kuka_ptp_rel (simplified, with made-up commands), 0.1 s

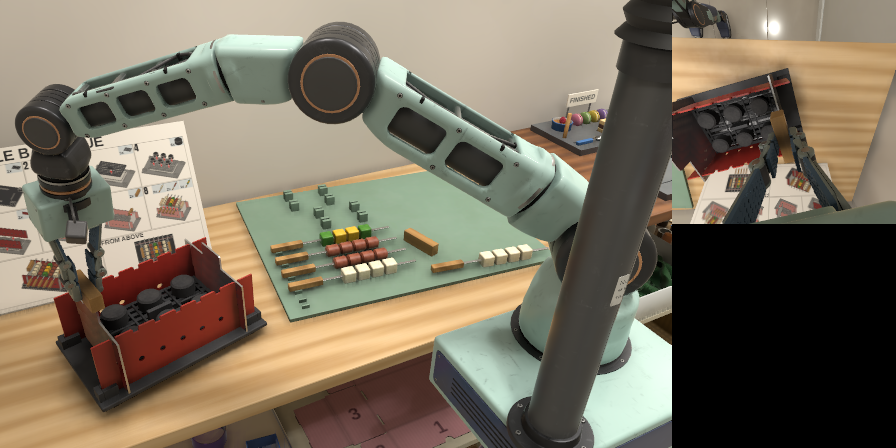R joints -56 54 1 54 -8 64 44, 441 561 1023, 17 5 -98, -28 96 0, 19. Torso joints 420. Base. Camera -366 534 1575, 76 -37 -53, -43 -90 1

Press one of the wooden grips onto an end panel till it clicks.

PTP_REL {A1 0.02, A2 -0.10, A3 -0.01, A4 0.25, A5 0.00, A6 -0.17, A7 0.00}
GRIP(0.0)
